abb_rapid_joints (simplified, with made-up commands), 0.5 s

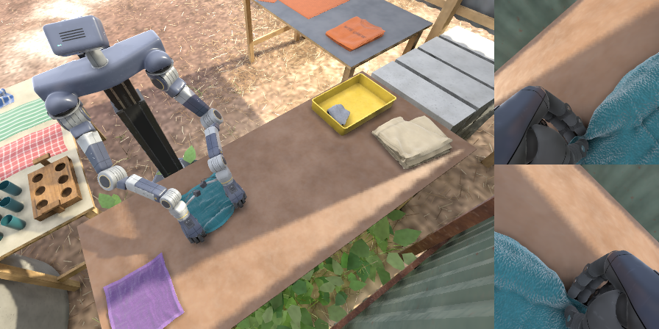R joints -5 53 -47 43 16 -54 36, 667 2 813, 0 0 -100, 99 11 0, 11, tips 16 39 121, 21 63 124, 4 66 124, -13 63 122, -28 65 110. L joints 32 42 -57 68 17 -58 27, 633 210 814, 2 0 -100, -100 -7 -2, 0, tips 16 -42 122, 21 -57 125, 4 -56 124, -13 -52 122, -27 -54 109. Torso joints 597. Base. Camera 1148 82 1959, -50 22 -84, 52 85 -9
T_ROB_R: MoveAbsJ [-4.6,53.3,-47.3,42.7,15.6,-54.1,36.0], v10, fine, tool0;
T_ROB_R: g_MoveTo 10.6;
T_ROB_R: Set_thumb [15.7,38.8,121.3];
T_ROB_R: Set_index [20.9,62.9,124.1];
T_ROB_R: Set_middle [4.2,65.9,124.0];
T_ROB_R: Set_ring [-12.5,63.4,121.8];
T_ROB_R: Set_little [-27.6,65.1,109.6];
T_ROB_L: MoveAbsJ [31.9,41.6,-56.7,68.1,17.4,-58.1,27.3], v10, fine, tool0;
T_ROB_L: g_MoveTo 0.0;
T_ROB_L: Set_thumb [16.0,-42.0,122.5];
T_ROB_L: Set_index [21.0,-57.4,125.4];
T_ROB_L: Set_middle [3.6,-56.4,124.5];
T_ROB_L: Set_ring [-12.7,-51.7,121.9];
T_ROB_L: Set_little [-27.4,-54.1,109.2];
Set_torso [596.7];
Set_base [0.0,0.0,0.0];

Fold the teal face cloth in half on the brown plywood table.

T_ROB_R: MoveAbsJ [-4.5,52.9,-47.4,42.9,15.5,-54.3,36.0], v10, fine, tool0;
T_ROB_R: g_MoveTo 0.0;
T_ROB_R: Set_thumb [16.7,44.0,120.1];
T_ROB_R: Set_index [21.0,57.5,123.7];
T_ROB_R: Set_middle [4.2,61.5,124.0];
T_ROB_R: Set_ring [-12.5,59.6,121.7];
T_ROB_R: Set_little [-27.4,61.9,109.6];
T_ROB_L: MoveAbsJ [31.8,41.5,-56.8,67.6,17.4,-58.1,27.3], v10, fine, tool0;
T_ROB_L: Set_thumb [16.2,-48.5,120.3];
T_ROB_L: Set_index [20.5,-49.3,122.5];
T_ROB_L: Set_middle [3.7,-54.6,123.7];
T_ROB_L: Set_ring [-12.7,-51.6,121.9];
T_ROB_L: Set_little [-27.3,-54.1,109.2];
Set_base [0.0,-0.1,0.0];
